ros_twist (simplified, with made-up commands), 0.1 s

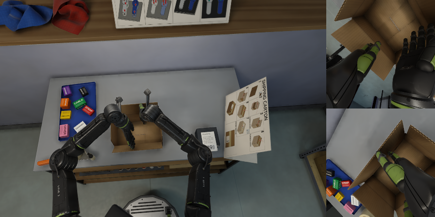R 604 26 208, 18 86 -47, 32 -50 -80, 38, tips 63 96 80, 28 145 95, 5 154 102, -18 145 97, -40 122 85. L 482 -51 243, -11 -88 -46, 19 -47 86, 30, tips 55 -104 74, 26 -143 97, 2 -153 102, -19 -145 97, -40 -123 85. Base. Camera 122 -106 1237, 44 -4 -90, -7 -100 1

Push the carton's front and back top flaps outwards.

right_twist: {linear: {x: -0.049, y: -0.057, z: 0.126}, angular: {x: 0.00, y: 0.17, z: -0.01}}
right_gripper: {position: 0.028}
right_thumb: {thumb_x: -0.010, thumb_y: -0.010, thumb_z: 0.007}
right_index: {index_x: -0.009, index_y: -0.014, index_z: 0.015}
right_middle: {middle_x: 0.000, middle_y: 0.000, middle_z: 0.000}
right_ring: {ring_x: 0.000, ring_y: 0.000, ring_z: 0.000}
right_little: {little_x: 0.000, little_y: 0.000, little_z: 0.000}
left_twist: {linear: {x: 0.145, y: 0.065, z: 0.050}, angular: {x: 0.02, y: -0.24, z: 0.02}}
left_gripper: {position: 0.029}
left_thumb: {thumb_x: 0.000, thumb_y: 0.000, thumb_z: 0.000}
left_index: {index_x: 0.000, index_y: 0.000, index_z: 0.000}
left_middle: {middle_x: 0.013, middle_y: -0.003, middle_z: 0.001}
left_ring: {ring_x: 0.000, ring_y: 0.000, ring_z: 0.000}
left_little: {little_x: 0.000, little_y: 0.000, little_z: 0.000}
cmd_vel: {linear: {x: 0.000, y: 0.000}, angular: {z: 0.01}}
